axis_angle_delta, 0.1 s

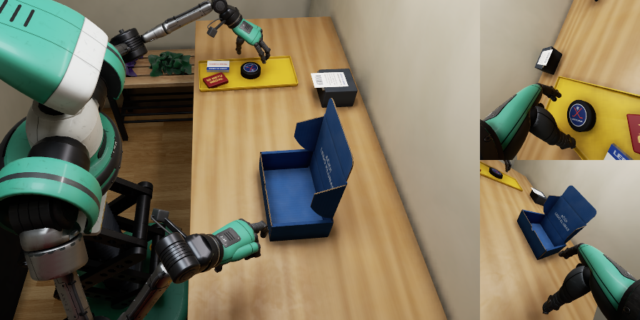R 421 -265 1024, 17 10 -98, 80 57 20, 96, tips 15 -12 123, 24 102 126, 6 106 126, -10 40 66, -21 39 59. L 516 532 941, 13 21 -97, -87 50 -1, 88, tips 14 5 124, 23 -99 126, 6 -98 126, -10 -40 66, -21 -39 60. Base. Camera 398 -630 1775, 4 63 -78, 100 -6 0

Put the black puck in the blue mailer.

right position: 0.0 0.0 0.0; thumb: 0.0 0.1 0.1; index: 0.0 0.4 -0.2; middle: 0.0 0.0 0.0; ring: 0.0 0.0 0.0; little: -0.1 0.0 0.0
left position: -0.1 -0.3 -3.4; thumb: 0.0 0.0 0.0; index: 0.0 0.0 0.0; middle: 0.0 0.0 0.0; ring: 0.0 0.0 0.0; little: 0.0 0.0 -0.1
